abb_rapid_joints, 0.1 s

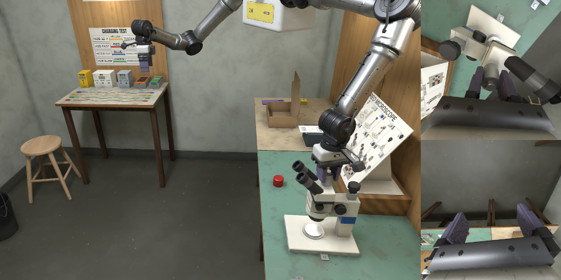R joints 35 25 -26 95 -141 114 51, 541 -253 1204, 1 0 -100, -39 -92 -1, 94. L joints -18 89 -41 91 86 -32 -100, 220 630 1038, -2 0 -100, 97 -24 -2, 31. Torso joints 667. Base. Camera 836 1172 1587, -34 -80 -49, -91 41 -3
T_ROB_R: MoveAbsJ [35.4,25.5,-26.3,94.8,-141.0,114.4,51.3], vmax, fine, tool0;
T_ROB_R: g_MoveTo 94.0;
T_ROB_L: MoveAbsJ [-17.5,88.7,-41.3,90.9,85.7,-32.2,-100.1], vmax, fine, tool0;
T_ROB_L: g_MoveTo 30.7;
Set_torso [667.0];
Set_base [0.0,0.0,0.0];

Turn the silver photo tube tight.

T_ROB_L: MoveAbsJ [-17.4,88.8,-41.6,90.9,86.0,-31.7,-129.8], vmax, fine, tool0;
T_ROB_L: g_MoveTo 25.9;
